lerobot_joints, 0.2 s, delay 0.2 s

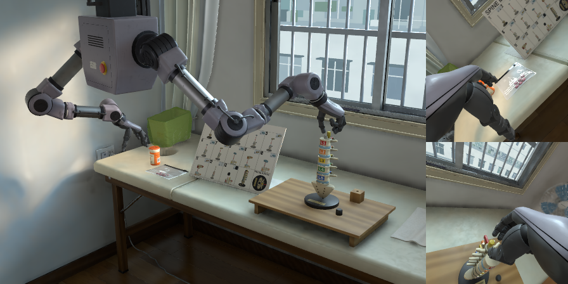R joints 20 40 96 30 -76 36, 570 -510 339, 12 17 -98, 88 -48 2, 26, tips 15 26 124, 22 68 125, 5 67 125, -11 40 66, -27 38 60. L joints -53 13 133 0 -43 13, 200 305 145, 0 0 -100, -100 0 0, 96, tips 15 12 123, 26 -105 124, 5 -106 125, -16 -106 122, -40 -102 103. Torso joints 470. Base. Camera -850 -1684 866, 57 76 -30, 80 -61 -1
{"right_j1.pos": 19.7, "right_j2.pos": 40.5, "right_j3.pos": 96.0, "right_j4.pos": 30.2, "right_j5.pos": -75.9, "right_j6.pos": 36.0, "right_grip.pos": 27, "right_thumb_x.pos": 15.2, "right_thumb_y.pos": 26.4, "right_thumb_z.pos": 124.2, "right_index_x.pos": 22.3, "right_index_y.pos": 67.5, "right_index_z.pos": 125.1, "right_middle_x.pos": 5.0, "right_middle_y.pos": 67.2, "right_middle_z.pos": 125.3, "right_ring_x.pos": -11.3, "right_ring_y.pos": 40.1, "right_ring_z.pos": 65.8, "right_little_x.pos": -27.1, "right_little_y.pos": 37.7, "right_little_z.pos": 59.5, "left_j1.pos": -53.3, "left_j2.pos": 13.3, "left_j3.pos": 133.1, "left_j4.pos": -0.2, "left_j5.pos": -42.8, "left_j6.pos": 13.5, "left_grip.pos": 100, "left_thumb_x.pos": 15.0, "left_thumb_y.pos": 12.0, "left_thumb_z.pos": 123.1, "left_index_x.pos": 25.9, "left_index_y.pos": -105.4, "left_index_z.pos": 124.4, "left_middle_x.pos": 5.0, "left_middle_y.pos": -106.2, "left_middle_z.pos": 125.3, "left_ring_x.pos": -16.1, "left_ring_y.pos": -106.3, "left_ring_z.pos": 121.7, "left_little_x.pos": -39.7, "left_little_y.pos": -102.0, "left_little_z.pos": 103.2, "t1.pos": 470.2, "forward.pos": 0.0, "left.pos": 0.0, "turn_left.pos": 0.0}

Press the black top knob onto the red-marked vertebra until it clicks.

{"right_j1.pos": 19.3, "right_j2.pos": 46.9, "right_j3.pos": 97.8, "right_j4.pos": 36.4, "right_j5.pos": -76.5, "right_j6.pos": 37.3, "right_grip.pos": 27, "right_thumb_x.pos": 15.1, "right_thumb_y.pos": 26.5, "right_thumb_z.pos": 124.2, "right_index_x.pos": 22.6, "right_index_y.pos": 67.5, "right_index_z.pos": 125.1, "right_middle_x.pos": 5.0, "right_middle_y.pos": 67.0, "right_middle_z.pos": 125.3, "right_ring_x.pos": -11.5, "right_ring_y.pos": 40.3, "right_ring_z.pos": 65.3, "right_little_x.pos": -27.4, "right_little_y.pos": 37.7, "right_little_z.pos": 58.9, "left_j1.pos": -53.4, "left_j2.pos": 13.4, "left_j3.pos": 133.1, "left_j4.pos": -0.3, "left_j5.pos": -42.7, "left_j6.pos": 13.6, "left_grip.pos": 100, "left_thumb_x.pos": 15.0, "left_thumb_y.pos": 12.0, "left_thumb_z.pos": 123.1, "left_index_x.pos": 25.9, "left_index_y.pos": -105.4, "left_index_z.pos": 124.4, "left_middle_x.pos": 5.0, "left_middle_y.pos": -106.2, "left_middle_z.pos": 125.3, "left_ring_x.pos": -16.1, "left_ring_y.pos": -106.3, "left_ring_z.pos": 121.7, "left_little_x.pos": -39.7, "left_little_y.pos": -102.0, "left_little_z.pos": 103.2, "t1.pos": 470.2, "forward.pos": 0.0, "left.pos": 0.0, "turn_left.pos": 0.0}
